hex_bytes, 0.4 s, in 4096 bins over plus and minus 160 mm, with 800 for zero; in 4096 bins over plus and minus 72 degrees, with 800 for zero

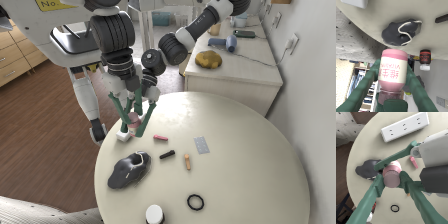R -123 374 382, 0 100 -1, 63 1 78, 34. L -131 432 365, -30 59 -75, 93 1 -37, 39. Camera 570, -2 69 72, 100 2 0

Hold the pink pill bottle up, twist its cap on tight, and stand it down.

8168458027D48057DFCEB800800800800800800C06
